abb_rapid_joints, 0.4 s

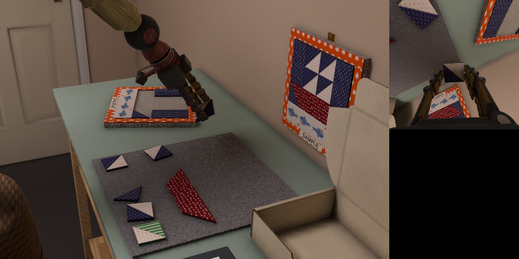R joints -12 -2 36 100 -2 10 33, 657 138 130, 57 12 -81, 23 93 29, 56. Torso joints 119. Base. Camera 271 -937 653, 29 84 -46, 95 -32 0
MoveAbsJ [-12.5,-2.1,35.9,100.2,-1.7,10.2,32.7], vmax, fine, tool0;
g_MoveTo 55.8;
Set_torso [118.7];
Set_base [0.0,0.0,0.0];

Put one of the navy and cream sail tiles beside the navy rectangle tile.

MoveAbsJ [-17.7,0.6,35.2,97.2,-1.7,10.7,19.4], vmax, fine, tool0;
g_MoveTo 46.3;
